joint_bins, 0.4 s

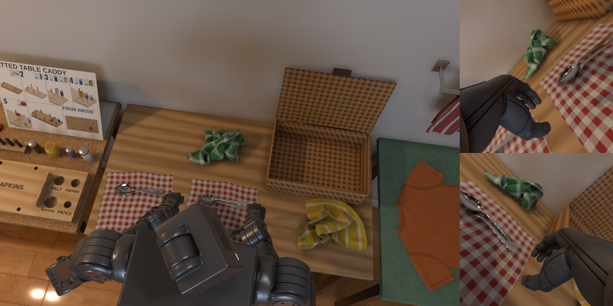R joints -16 22 -33 121 -18 -62 43, 357 -116 78, 9 0 -100, 100 3 9, 32, tips 12 17 105, 18 62 106, 4 61 105, -10 62 102, -23 64 92. L joints -12 38 -39 123 -11 -58 52, 352 152 78, 8 -1 -100, -99 11 -8, 31, tips 12 -17 104, 17 -61 105, 3 -62 105, -10 -62 102, -23 -63 92. Torso joints 855. Base. Camera -71 -96 1420, 45 6 -89, 15 -99 1

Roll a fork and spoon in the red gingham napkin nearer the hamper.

163 115 125 96 148 121 117 101 128 128 128 128 128 128 128 128 128 128 128 128 128 128 128 165 101 120 94 144 115 115 100 128 128 128 128 128 128 128 128 128 128 128 128 128 128 128 128 128 128 128
